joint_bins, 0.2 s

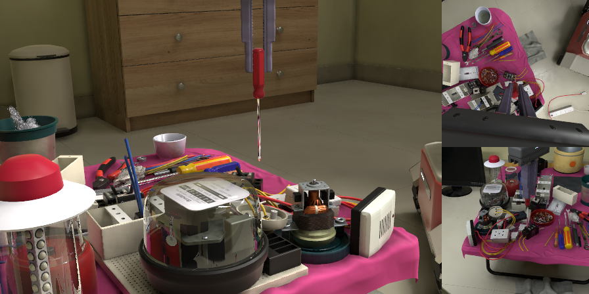R joints -33 83 57 2 39 109, 598 378 209, 0 3 -100, -98 -20 0, 15. Camera 461 1158 307, 24 -93 -27, -97 -24 -3

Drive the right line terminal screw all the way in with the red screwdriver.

122 135 112 119 140 126 13
